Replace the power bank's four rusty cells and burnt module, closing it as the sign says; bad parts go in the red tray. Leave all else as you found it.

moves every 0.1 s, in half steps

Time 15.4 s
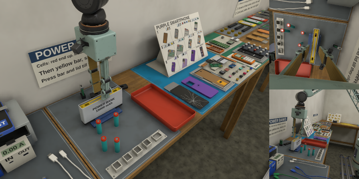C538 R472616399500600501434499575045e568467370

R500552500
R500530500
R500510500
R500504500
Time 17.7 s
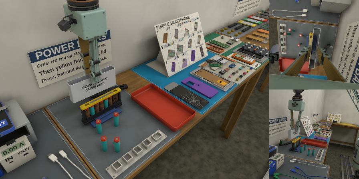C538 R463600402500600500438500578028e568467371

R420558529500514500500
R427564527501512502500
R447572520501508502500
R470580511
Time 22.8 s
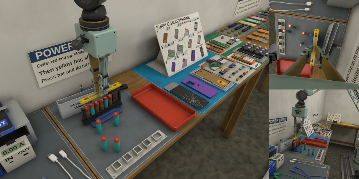C538 R472611398500600500434500575018e570466370

R552486474
R574498463
R584510455
R586522456499498498500
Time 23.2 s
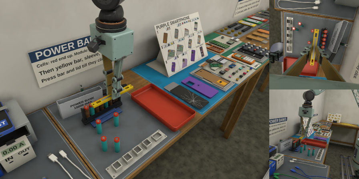C538 R487610391498600501434498575018e580456365

R574544463
R559564472
R533584484
R512594495
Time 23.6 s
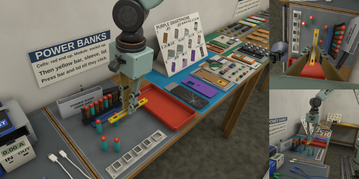C538 R500624385499600500434499575018e580455363

R500588500
R500570500
R502544499
R502526500
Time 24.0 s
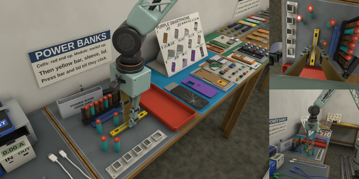C538 R500640384500600500434500575018e571463366

R500510500
hold
hold
hold
R500502500500500500517
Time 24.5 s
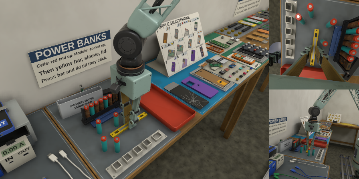C538 R500641385500600500434500575018e571464366

hold
hold
hold
hold
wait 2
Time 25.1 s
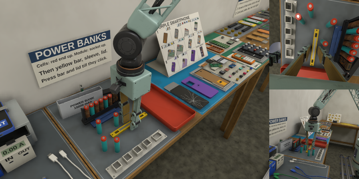C538 R500641384500600500434500575035e571464366

hold
R500488500
R500468500
R500444500
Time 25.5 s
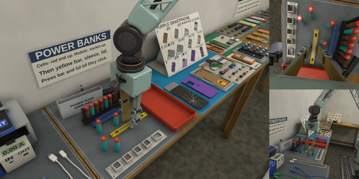C538 R500636385500600500434500575035e573462365

R500426500
R494424500
R485434500
R462450503
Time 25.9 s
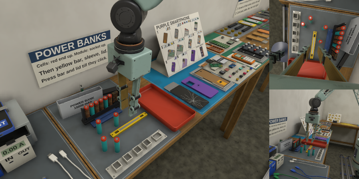C538 R497621385499600500434499575035e581455363

R433458503
R410468506
R399478507
R397484507
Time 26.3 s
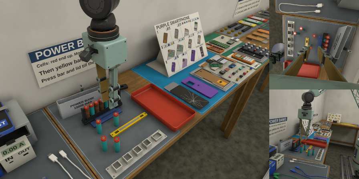C538 R478613386501600500434501575035e573461363

R397490507
R407500507
R424516505501502504500
R450532504
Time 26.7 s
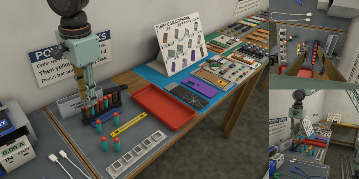C538 R460614387502600500434501575035e561473364

R475546502
R492548500
R500538500
R500520500
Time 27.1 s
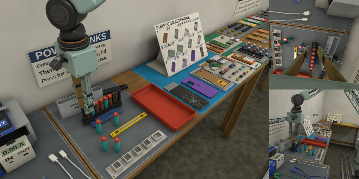C538 R458623387501600500434500575035e557478365

hold
hold
hold
R500500500500500500464
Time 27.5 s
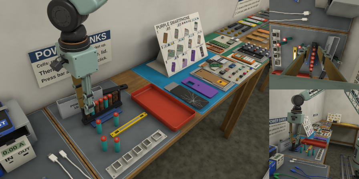C538 R458623387500600500434500575035e557478365

hold
hold
hold
hold
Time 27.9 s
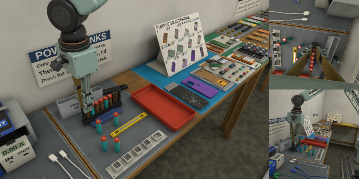C538 R458623387500600500434500575017e557478365

hold
hold
hold
hold
hold
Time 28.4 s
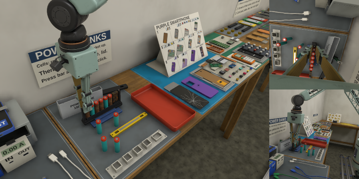C538 R458623387500600500434500575016e557478365

R500486500
R500470500
R502450500
R500438500
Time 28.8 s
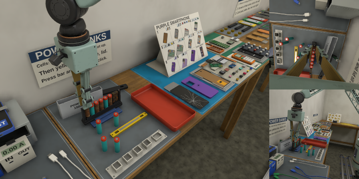C538 R458617387499600500434499575016e559475364

R500418500
R502406500
R518418511
R534442521
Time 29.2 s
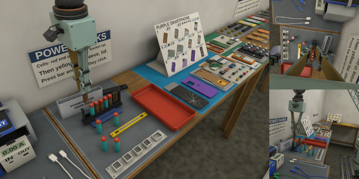C538 R460598388499600501434499575016e566468363

R558472538
R578496549
R585516555
R585524553
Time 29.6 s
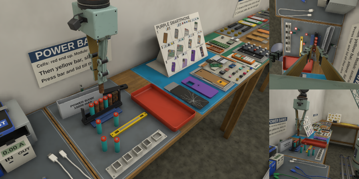C538 R475596398498600500434499575016e577459368

R585530553
R585532553
R585530553
R584530551
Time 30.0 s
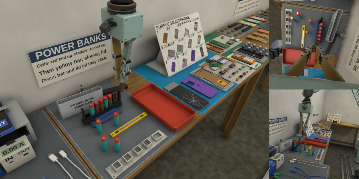C538 R494603409499600500434499575016e586453374

R584532551
R582538552
R574552548
R564562539
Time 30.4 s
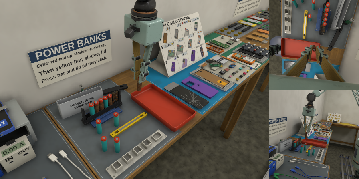C538 R512612421499600499434500575016e593451381

R543568526
R522564512
R507548504
R502526500
